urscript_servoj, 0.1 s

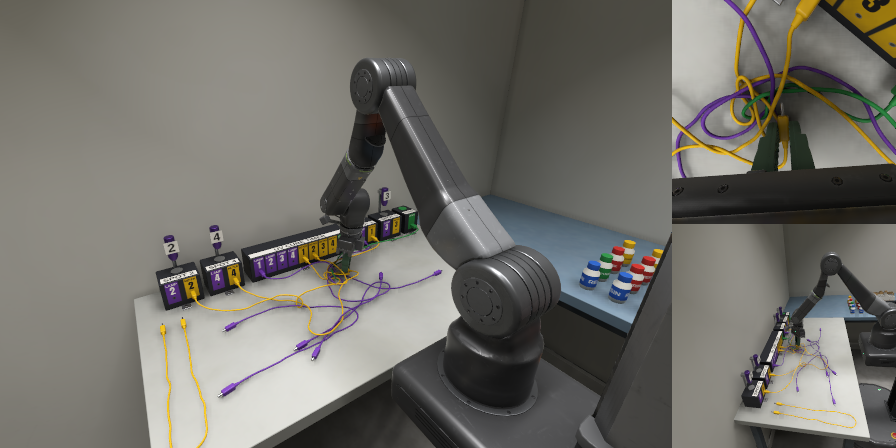R joints 0 54 85 8 35 -47, 590 -51 32, 9 8 -99, 65 -76 0, 11. Torso joints 495. Base. Camera -173 452 585, 78 -48 -40, -53 -85 -2
servoj([0.0064, 0.9485, 1.4886, 0.1339, 0.6170, -0.8141])
rq_move(230)
set_torso([0.495])
set_base([0.000, 0.000, 0.0000])

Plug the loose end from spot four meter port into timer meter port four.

servoj([0.0085, 0.9392, 1.4896, 0.1329, 0.6254, -0.8150])
rq_move(255)
set_base([0.000, 0.000, -0.0005])
